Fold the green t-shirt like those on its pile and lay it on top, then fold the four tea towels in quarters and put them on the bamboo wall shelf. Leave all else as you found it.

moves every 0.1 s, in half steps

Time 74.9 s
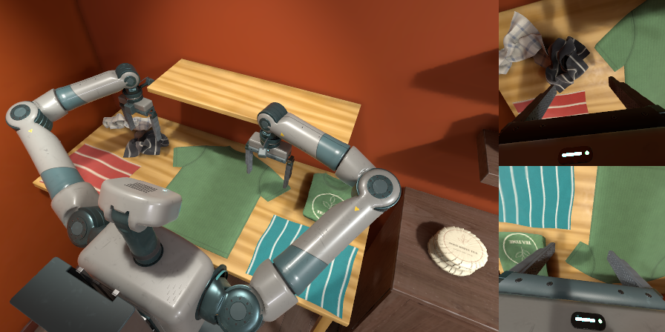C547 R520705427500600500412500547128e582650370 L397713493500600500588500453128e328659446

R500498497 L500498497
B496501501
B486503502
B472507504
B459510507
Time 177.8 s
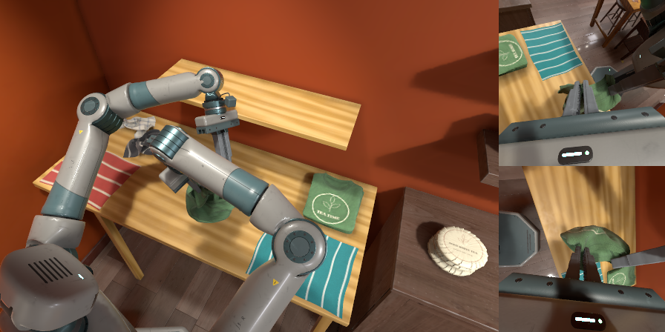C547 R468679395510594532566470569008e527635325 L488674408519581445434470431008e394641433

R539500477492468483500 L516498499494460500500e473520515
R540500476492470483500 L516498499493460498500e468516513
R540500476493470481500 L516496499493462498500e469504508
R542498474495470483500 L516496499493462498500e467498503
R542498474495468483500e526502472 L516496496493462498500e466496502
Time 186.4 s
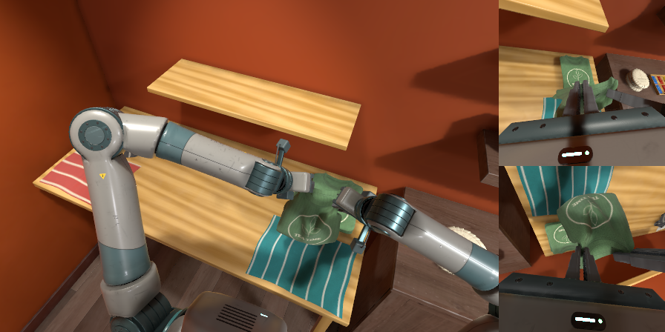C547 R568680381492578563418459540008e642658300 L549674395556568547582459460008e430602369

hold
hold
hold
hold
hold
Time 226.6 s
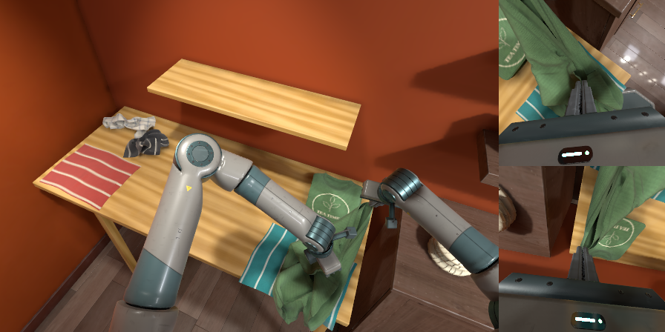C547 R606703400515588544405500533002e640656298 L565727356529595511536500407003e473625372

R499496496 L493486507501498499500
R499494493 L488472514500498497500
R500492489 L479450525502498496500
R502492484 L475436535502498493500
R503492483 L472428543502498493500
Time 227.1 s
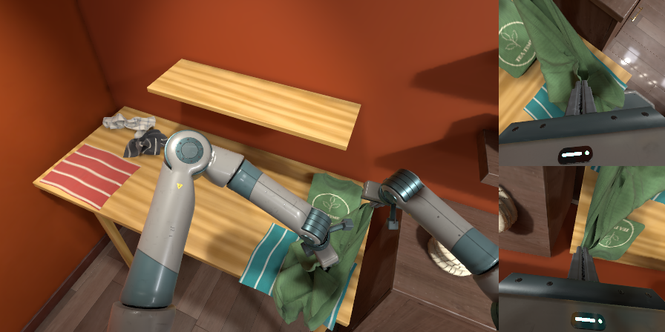C547 R606702399515588545405500532002e640656297 L562721360531594512537500407003e466622373

R503494483 L470428547502496493500e432478498
R503494483 L469432554503496494500
R505496485 L470438559504496493500
R508496485 L470448567505496490500
R509498486 L468460574506494489500
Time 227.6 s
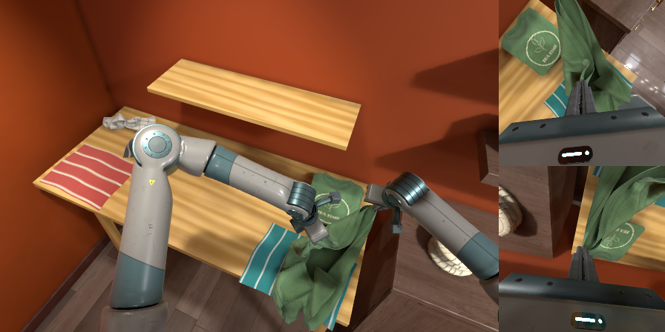C547 R607701396515588545405500533002e642656295 L556708371535593514539500408003e451619372

R512498489 L465476580506494486500
R512500492501500499500 L466488584506492486500e439522508
R513504493 L468496585506492486500
R513506493 L471500585509490486500
R516508493503500500500 L474502586509490486500
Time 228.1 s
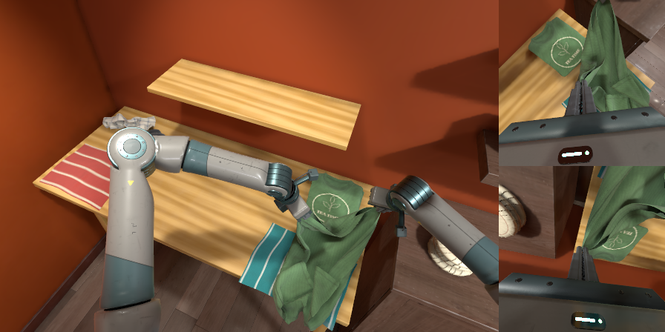C547 R610702394516588545405500532002e644656292 L549704389543588520544499410003e437623374

R514510495504500499500 L475502587509490486500
R514512495 L478502590507490487500
R511516497 L482502589507490487500e476532509
R510522502501500499500 L489506590506490489500e490530510
R508528506503500500500 L496512589506490492500e503530511
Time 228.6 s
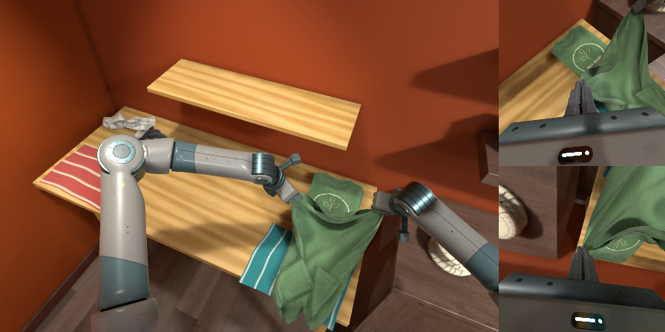C547 R613705394516587547405500532002e646659290 L545705410550582529551500414003e430630375

R511538512 L502526584504490493500e515536516
R512546519 L503540576503490497500e522538518
R513552523501500499500 L507554568501492499500e532542519
R513558526 L508562561501492501500
R516560529 L510568554500492500500
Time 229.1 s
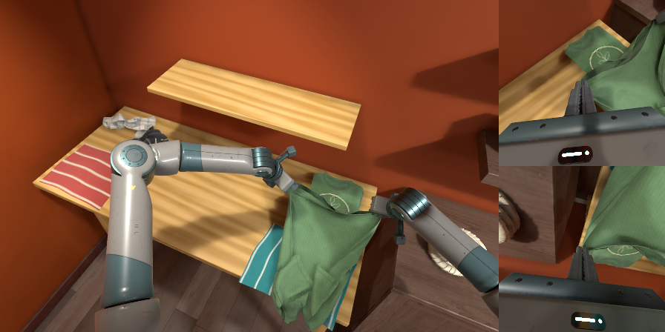C547 R616716398516586548405500532002e646665291 L545714427549581533556499417003e434638379

R516560529 L511568547501494501500
R513552526 L510562537501494501500
R511540520 L509548527
R507524510 L505528514
L503510506
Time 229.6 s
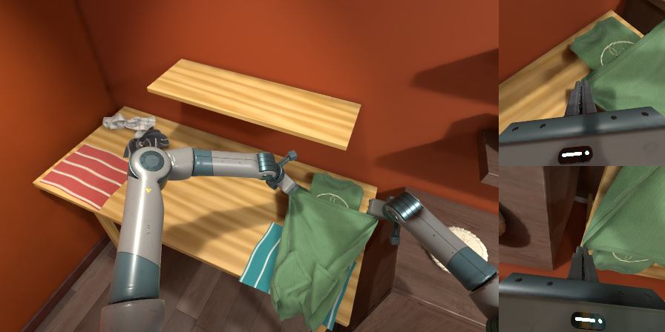C547 R619727403516586548405500532002e644671294 L548727435547581534559500419003e440646382

hold
hold
hold
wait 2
R497498500
hold
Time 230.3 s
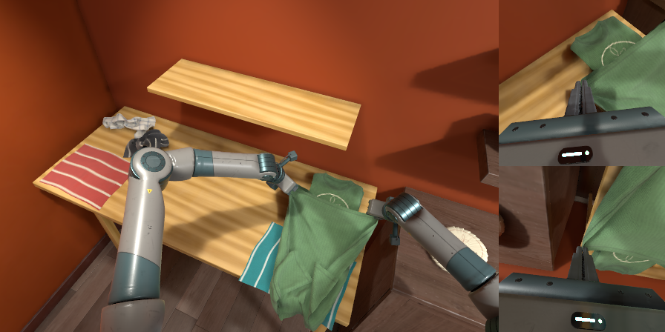C547 R619727403516586548405500532002e644671294 L548727435547581535559500419003e440646382

hold
hold
hold
R491488503500500503500 L507488496499496496500e511494500
R483480508500500506500 L517480492497492491500
R470466515501500510500 L532466487496484487500
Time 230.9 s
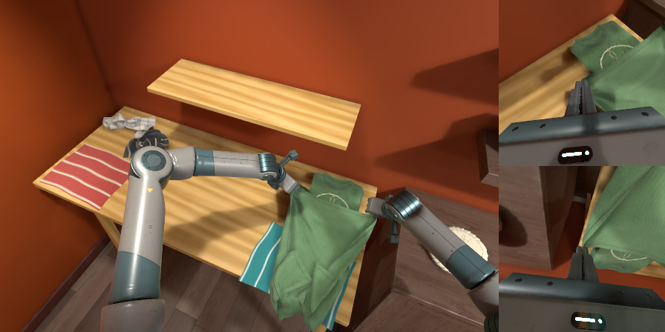C547 R617725405515587548405498532002e643670295 L550725434549580535561497421003e441645381

R461462520504502513500 L543462484495478486500
R454462527507502519500 L554462482492476480500
R448470532508500523500 L564470481488478478500
R444486539511500529500 L570486481482484475500e538520505
R441500542512500533500 L571500482478490474500e535534508
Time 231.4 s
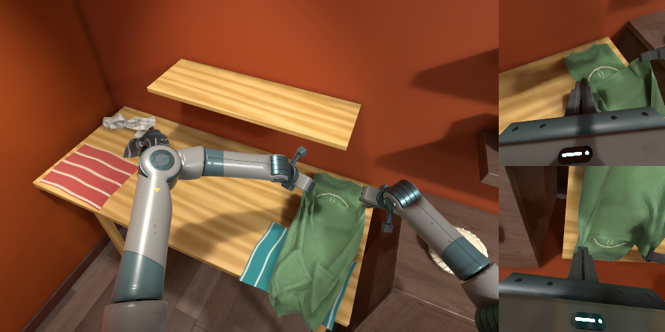C547 R606720411501586552407482532002e640670299 L562720431555575536571481432003e447644382

R442514544515500536500 L570514484475498471500e534554512
R442520544515500536500 L568522485474502472500
R447530540513500534500 L563530488475502474500
R454536535512500530500 L557534490479500475500
R464536526511500523500 L544536491485500481500
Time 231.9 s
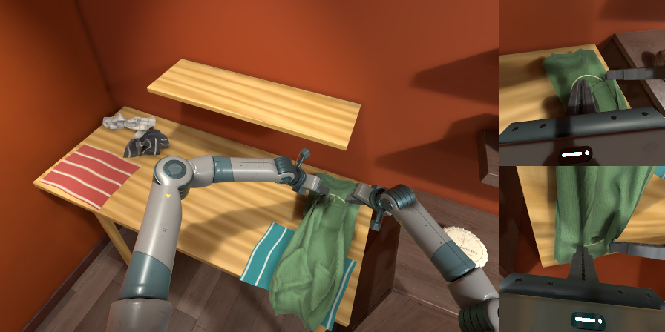C547 R596725420482579558414459530002e638680301 L575725429567570524566458437003e452656384

R475530518507500516500 L531530492489500486500
R486518508505500509500 L516518493
hold
hold
R499498499
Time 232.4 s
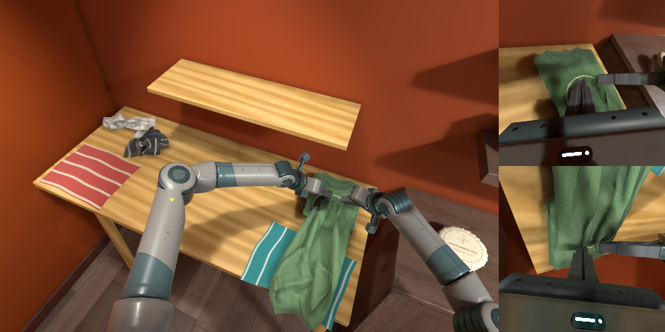C547 R593729422477576561417452528002e637685301 L580729428572567521563451439003e454663384

L499498499
hold
L496494498501498501500
L489486500504496504500
L477474502510494510500
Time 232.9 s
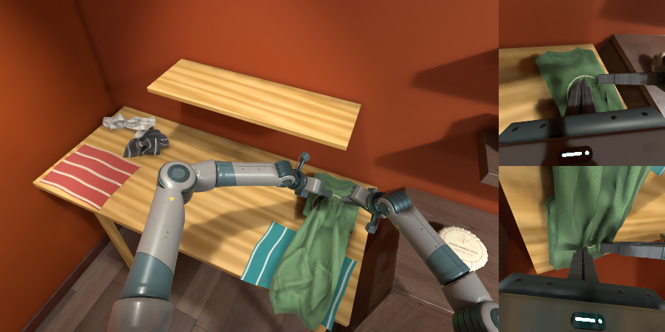C547 R593729422477576561417452529002e637685301 L578728429570567522564453440003e454662384

L464464506514492517500e500430492
L452462510519490523500e500420489
L442464511522490526500e502422487
L436476514523490528500
L432486518520492527500
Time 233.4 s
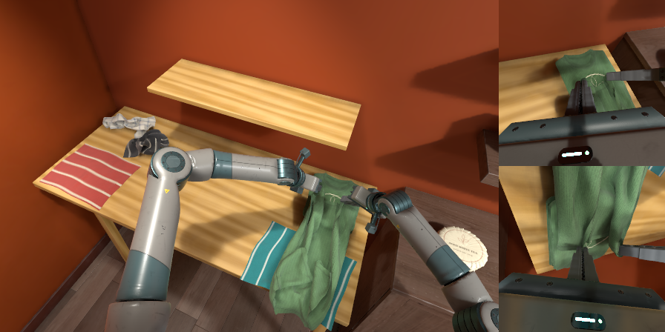C547 R593729422477576561417452529002e637685301 L568722431556574537575474439003e452646382

L430496519516496526500
L429502518512500524500
L430508516511502523500
L433512516509502521500e486486497
L439520517507500519500e490492498
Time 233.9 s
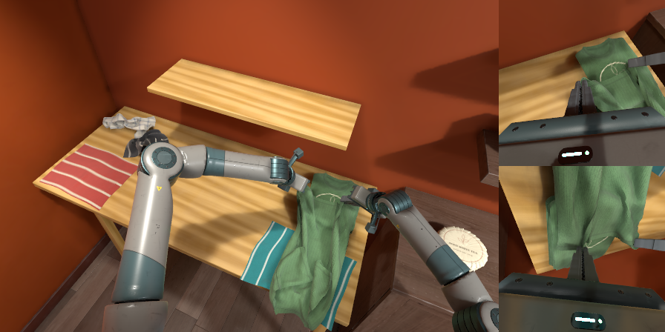C547 R593729422477576561417452529002e637685301 L553723435543579544578492437003e448640381

L442526517504500516500e489500500
L450532514504500513500e490516504
L460530510504500510500e489522505
L474522505e494522505
L486510502e498516504
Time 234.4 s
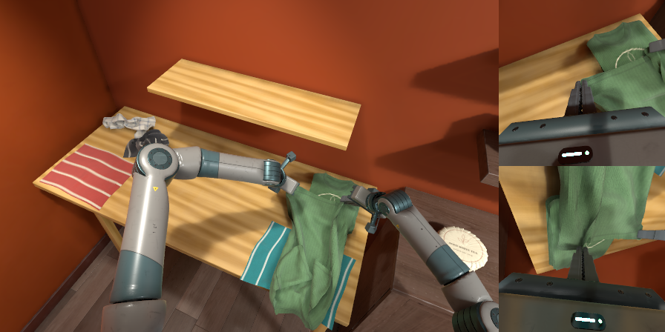C547 R593729422477576561417452529002e637685301 L544729438537581546578500437003e444642381

hold
hold
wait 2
L503488497500498500500
L504474496501496499500
L514458495503494494500
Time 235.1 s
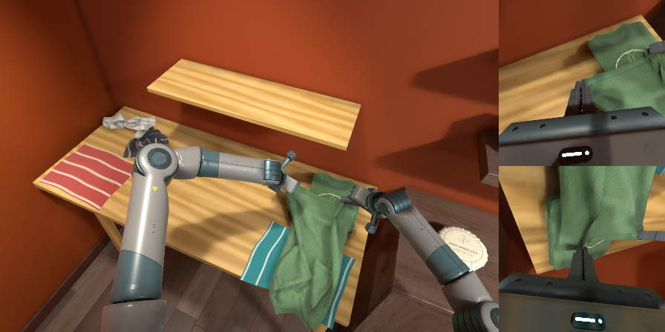C547 R593729422477576561417452529002e637685301 L544728438537581546579500438003e444642381

L521448491506494492500
L531446490506492489500
L541448486505492487500
L549456484502492487500e531490498
L554464482500494489500e537492498
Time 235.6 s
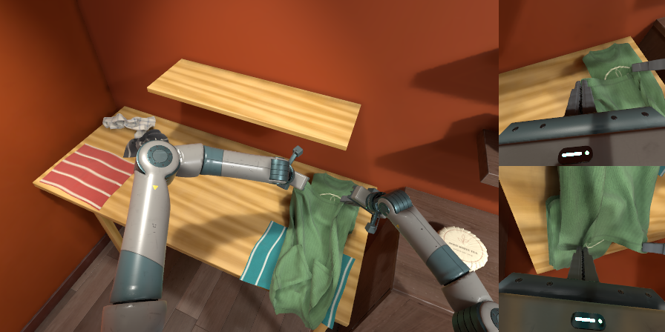C547 R593729422477576561417452529002e637685301 L551718436540576551582495442003e446638380

L559474480497496489500e541498500
L560480479496496487500e540506501
L563488479492498486500e541514503
L563498479489498483500e538524505
L563512479486500483500e537532507
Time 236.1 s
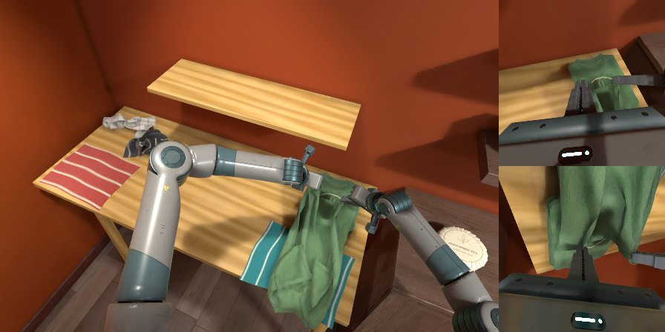C547 R593729422477576561417452529002e637685301 L566715432547574548582483445003e454639380

L560522479484500483500
L554532482482502481500
L550538483482502478500
L544544486484502477500
L537546487484500477500
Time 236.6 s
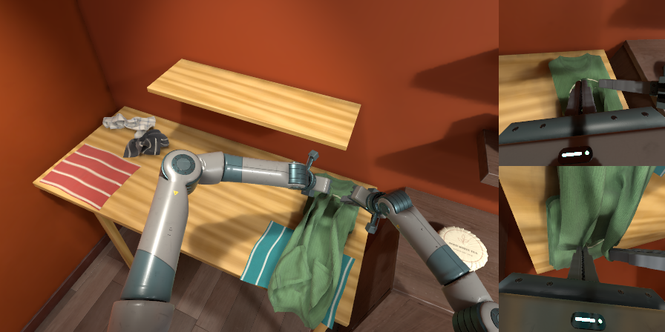C547 R593729422477576561417452529002e637685301 L576722429557573539578467448003e459649382

L526542489486500480500
L514534492491500484500
L506520495495500489500
L502508496
hold
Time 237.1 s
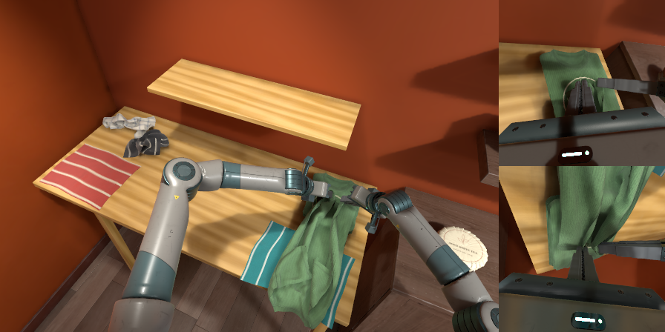C547 R593729422477576561417452529002e637685301 L580728428565568534574455451003e458658384

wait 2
L499498499
Le510496499
R500492497500500500523
R507478496
R519462488
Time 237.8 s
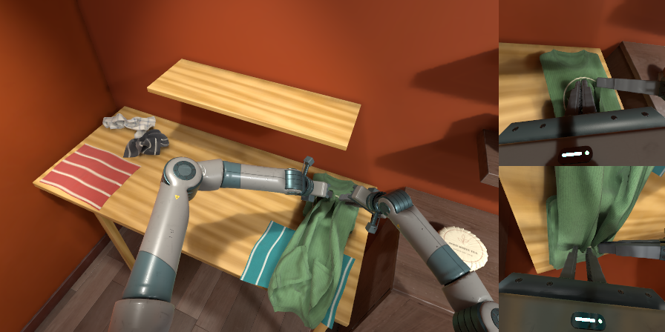C547 R593729422477576561417452529019e637685301 L580729428565568534574454451003e458657384

R535448476502500496500
R545442463
R552442453497500494500
R554448449493498498500
R555454445490496498500
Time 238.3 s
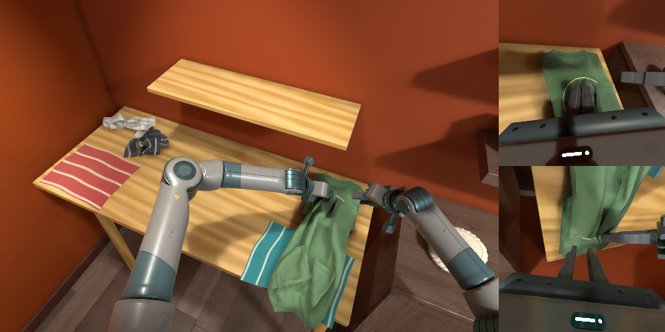C547 R603717415479577560416454529025e643678294 L580728428565568534574454450003e458657384

R557462441487494501500
R556468437487494501500
R556472434487494501500
R554474432487494501500
R553476431487494501500
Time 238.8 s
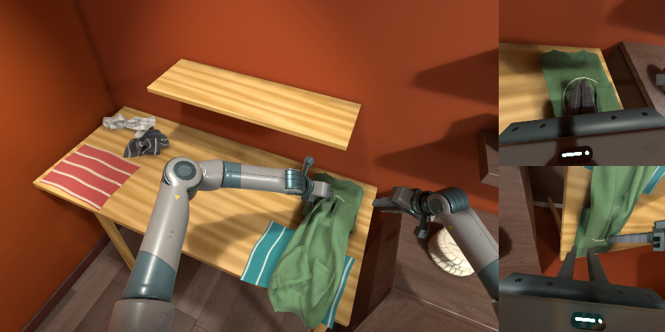C547 R615711402476582552415456529025e650673285 L580728428565568534574454451003e458657384

R553476431487494504500
R556478431489494503500
R556478431489494503500
R550480436490496501500
R540484446493496501500
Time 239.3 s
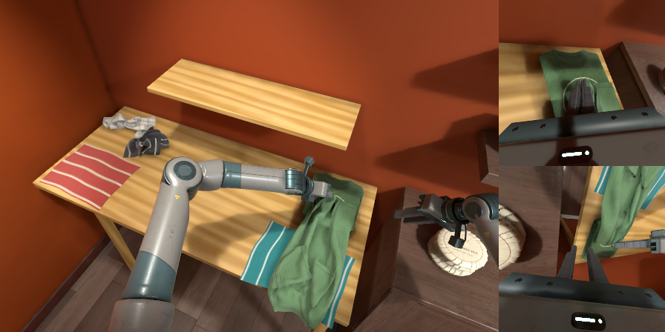C547 R626707389473585545415457529025e656671276 L580728428565568534574455451003e458657384

R526488464494498500500
hold
R503496492
hold
hold
hold
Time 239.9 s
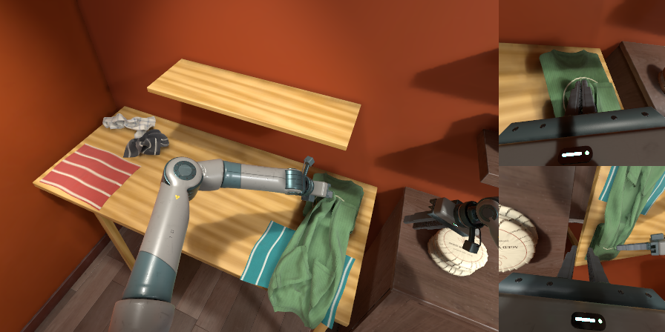C547 R631705383472586542414458530025e657670273 L580729428565568534574455451003e458657384

L497494497504498507500
L496490498507498513500
L494482497512496522500
L490480498516494529500
L490480498519494534500
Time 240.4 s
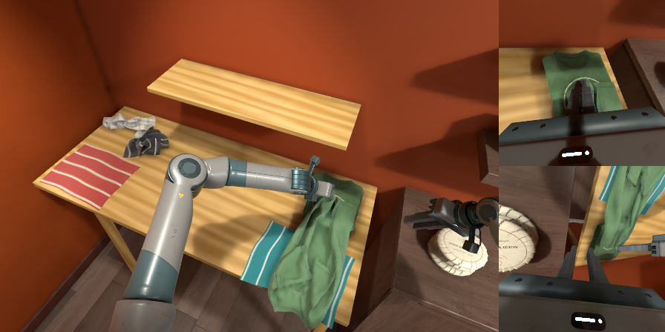C547 R631705383472586542414458530025e657670273 L580727428558572538578463450003e462652382

L492482500520494536500
L493486501520494536500
R497498500 L493490501519492537500e581462473
L494492500517492539500
L496494498516492537500
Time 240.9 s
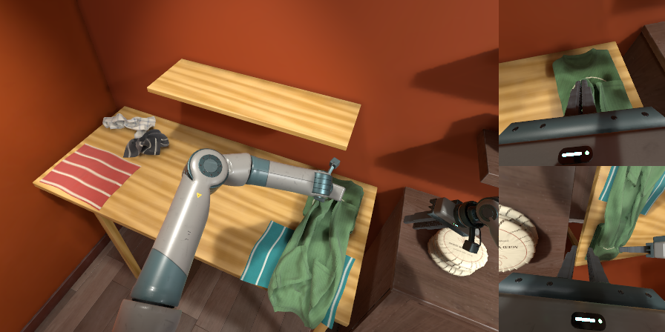C547 R631705383472586542414458530025e657670273 L579724428533579552587496451003e477642378

L496498498514492539500
L496500498513492537500
L497502500514492539500
L497504500514492539500
L499506499513492540500
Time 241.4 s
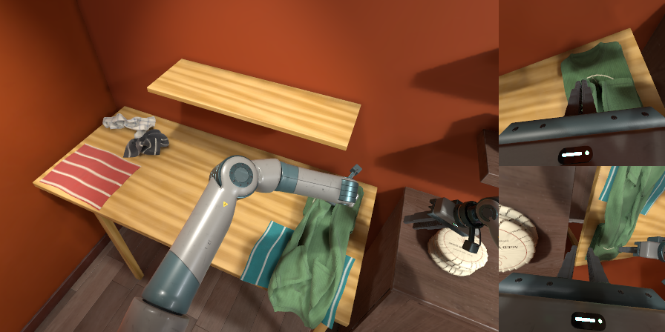C547 R631705383472586542414458530025e657670273 L579724428510579560587522456003e495641370

L499508499512492539500
L499510499512492539500e589556460
L499512499510492537500e580570463
L497510500510492531500e570572467
L497508500509494524500e555560470
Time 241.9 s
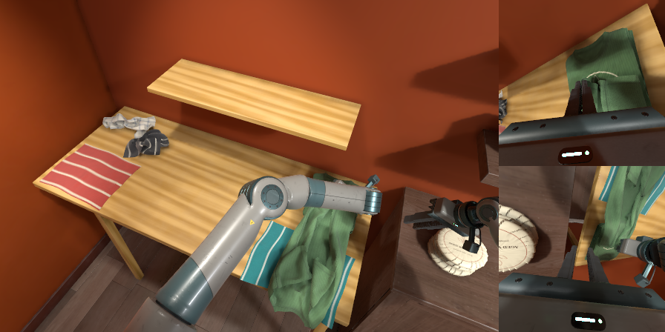C547 R631705383472586542414458530025e657670273 L579727429484573566579550464003e512651363

L496504498507496516500
hold
hold
hold
hold
hold
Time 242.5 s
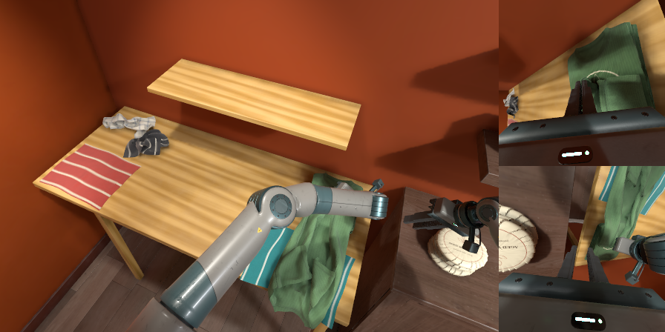C547 R631705383472586542414458530025e657670273 L579728429476569568575558467003e516655360

L503488497499502493529
L509478495497502489500
L507466490494500479500
L502460484491500470500
L495458483485500467500
